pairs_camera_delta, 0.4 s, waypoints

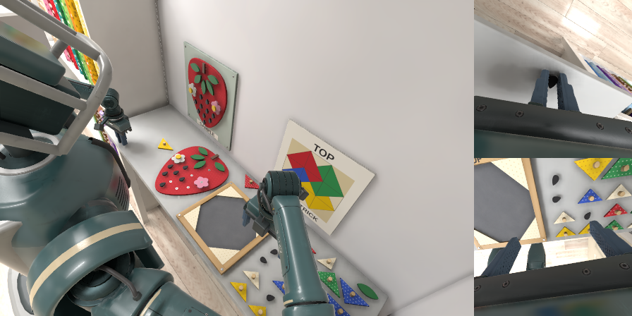R 68 203 624, -9 70 70, 72 54 -45, 110. L -492 -73 1043, -10 70 70, -82 -46 34, 15. Base. Camera 742, 9 -71 -70

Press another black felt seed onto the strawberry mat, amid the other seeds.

R: position x=+0 y=+0 z=+0 | L: position x=+44 y=-3 z=-52 rotation rx=+0.0 ry=+0.2 rz=+0.1 grip=-2 | base forward=+0 left=+0 turn_left=+0.0
